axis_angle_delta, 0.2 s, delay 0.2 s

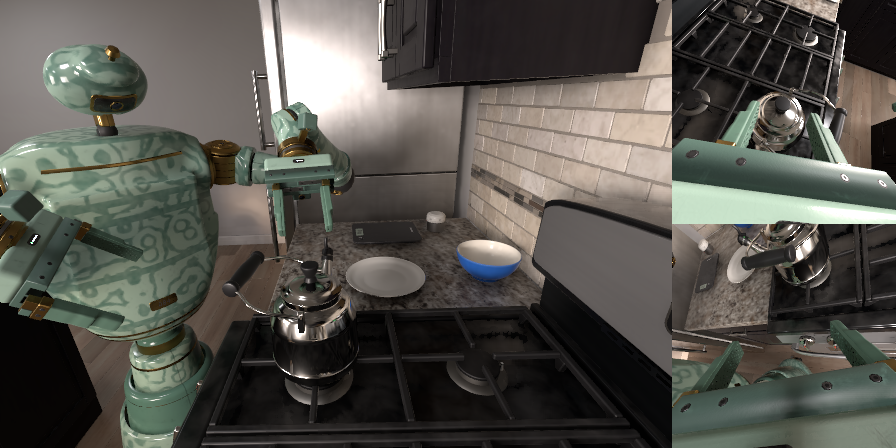R 434 -98 1140, 16 73 -66, 82 -47 -32, 110. L 546 135 1183, 63 -46 -62, -59 -81 -1, 60. Camera 919 -151 1362, -68 64 -36, 70 72 -5

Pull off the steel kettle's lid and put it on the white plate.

right position: -0.1 0.1 -0.5; rotation: 0.22 -0.97 0.09 0.5
left position: -0.1 0.0 -0.5
